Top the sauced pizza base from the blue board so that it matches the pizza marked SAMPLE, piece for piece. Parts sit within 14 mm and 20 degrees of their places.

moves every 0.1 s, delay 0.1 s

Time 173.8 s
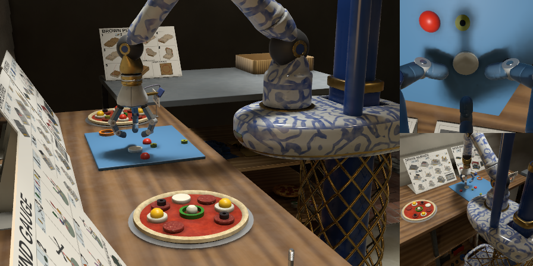C515 R451591601500600500504500400050t500467634i529517633m471516634e507470589

R501518500
R501520500
R500519500
R500514500
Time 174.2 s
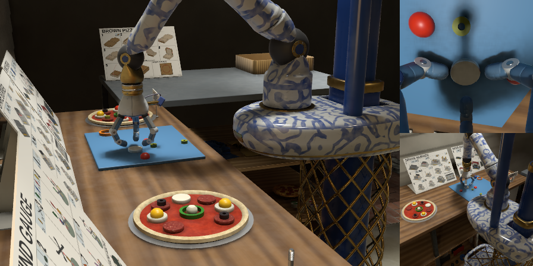C515 R452599601500600500504500400050t500467634i529517633m471516634e503473589

R500509500
R501504500
hold
hold
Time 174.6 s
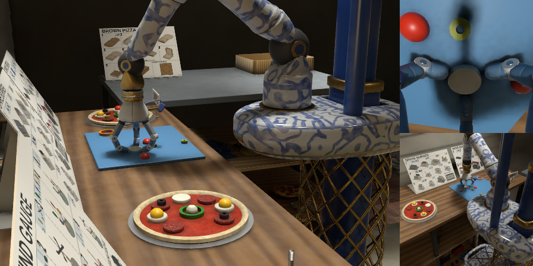C515 R452602601500600500504500400050t500467634i529517633m471516634e501476589

Rt500503499i497498499m503499499
Rt500508499i492496499m507496499
Rt500511499i490494499m510494499
Ri490494500m510494500
Rt500502500i499499500m501500500
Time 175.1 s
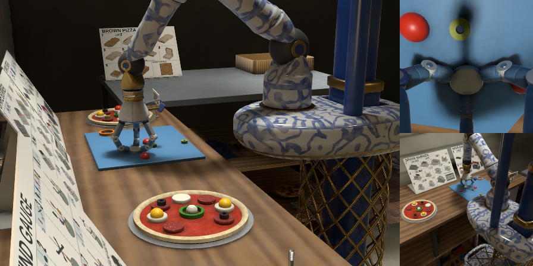C515 R452602601500600500504500400035t500475633i522513633m477513633e501476589

Rt500503498i498498498m503498497
Rt500505497i496497496m505497496
hold
hold
R500496500
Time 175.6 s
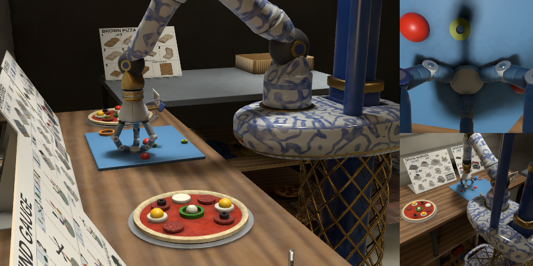C515 R452602601500600500504500400034t500475633i522513633m478513633e501476589

R500491500
R500483500
R500477500i495497497m505496497
R500484500t500505497i494497497m506496496
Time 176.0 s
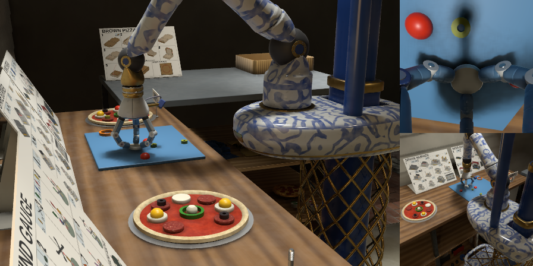C515 R452598601500600500504500400034t500476633i522512632m478513633e503473589

hold
Rt500506497
Ri493496496
R501498499m507496496
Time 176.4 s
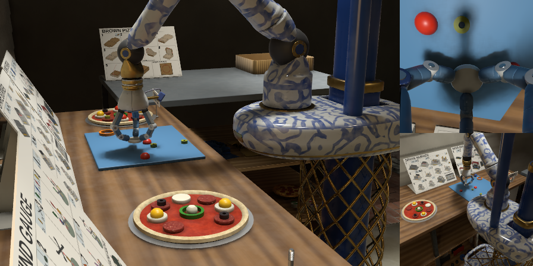C515 R452594601500600500504500400033t500476633i521513632m478513632e505471589

R502493494
R505488486
R510486474500499500500
R515487463500498500500e520491481
